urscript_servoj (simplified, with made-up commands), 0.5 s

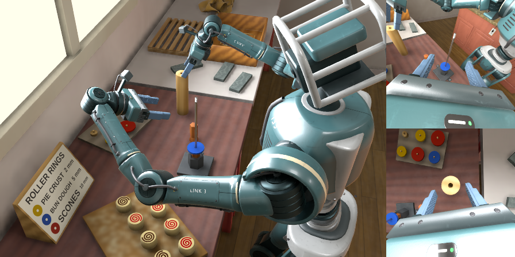R joints 53 51 -30 87 -116 89 -1, 578 -368 1052, 43 14 -89, 32 -95 0, 69. L joints 71 10 -42 56 116 -107 108, 485 -3 1146, -55 -72 -43, -79 61 1, 75. Torso joints 445. Base. Camera -38 861 1917, 33 -69 -65, -90 -43 0
right: servoj([0.9232, 0.8908, -0.5180, 1.5234, -2.0298, 1.5548, -0.0142])
right: rq_move(94)
left: servoj([1.2412, 0.1790, -0.7371, 0.9834, 2.0232, -1.8589, 1.8789])
left: rq_move(81)
set_torso([0.445])
set_base([0.000, 0.000, 0.0000])

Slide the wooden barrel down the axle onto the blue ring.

right: servoj([0.8646, 0.8289, -0.5347, 1.4474, -2.0960, 1.4591, -0.0509])
right: rq_move(102)
left: servoj([1.2425, 0.1789, -0.7366, 0.9836, 2.0239, -1.8593, 1.8804])
